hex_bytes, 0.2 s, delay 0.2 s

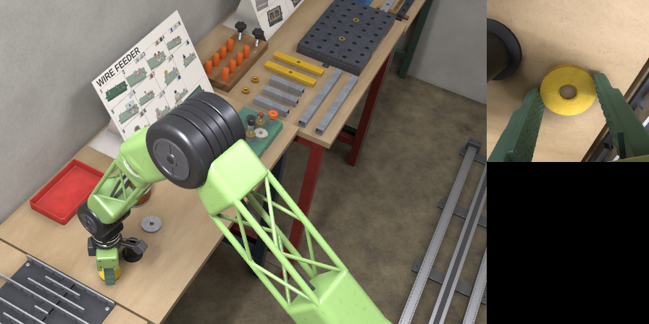R -207 1345 874, 0 100 0, 13 0 -99, 52. Base. Camera 1352, 7 72 69, 100 -9 0

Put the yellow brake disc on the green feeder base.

8197E571C800800800981800800800
